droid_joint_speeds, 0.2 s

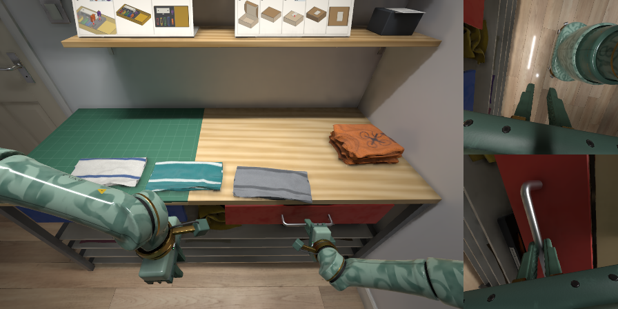R joints 48 41 -106 79 -24 -60 57, 509 -282 681, 88 0 -48, 48 0 88, 12. L joints 97 38 -119 134 89 -73 30, 309 122 876, -1 -13 -99, -100 0 1, 22. Torso joints 328. Base. Head 0 43. Camera 154 0 1369, 73 0 -68, 0 -100 0

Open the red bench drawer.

[-0.05, 0.04, 0.01, 0.07, -0.01, -0.06, 0.00, 1.00, 0.00, 0.00, 0.00, 0.00, 0.00, 0.00, 0.00, 0.80, 0.000, 0.000, 0.000, 0.00, 0.00, 0.00]
